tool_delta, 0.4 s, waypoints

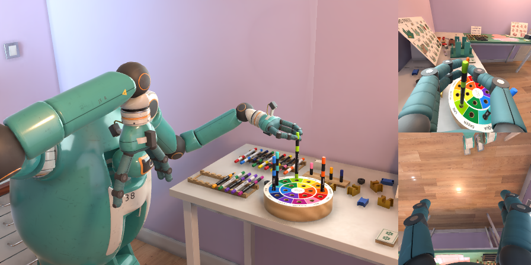R -143 430 893, 0 100 0, 60 1 80, 126, tips 0 -75 146, 12 74 147, -12 74 147. L 304 545 1473, 67 18 -72, -73 -2 -69, 7, tips 0 13 145, 12 -11 147, -12 -12 146. Base. Camera 764, -2 33 94, 100 5 0

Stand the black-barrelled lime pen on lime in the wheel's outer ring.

R500500500500500500500 L485500503500499500493t500493497i500506498m500505498 B500500500
